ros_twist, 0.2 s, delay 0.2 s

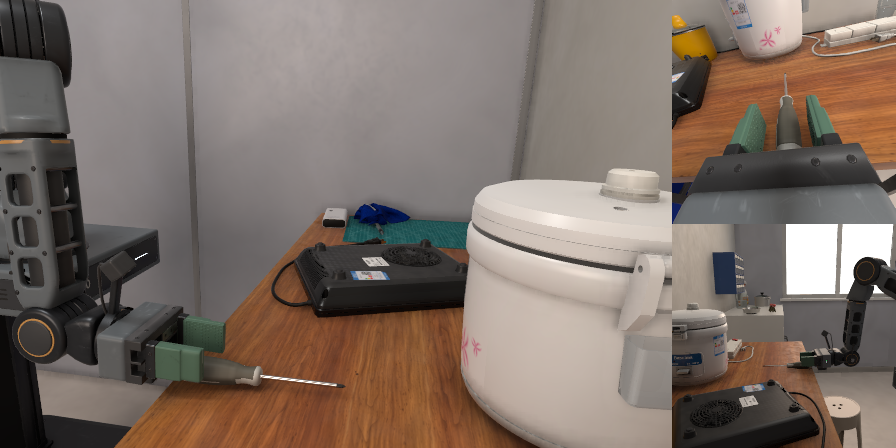R 487 -236 41, 100 0 -5, 0 -100 0, 52. Camera 700 -672 313, -14 96 -24, 99 15 4

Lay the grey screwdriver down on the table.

twist: {linear: {x: -0.019, y: 0.000, z: 0.089}, angular: {x: 0.00, y: 0.61, z: 0.04}}
gripper: {position: 0.052}
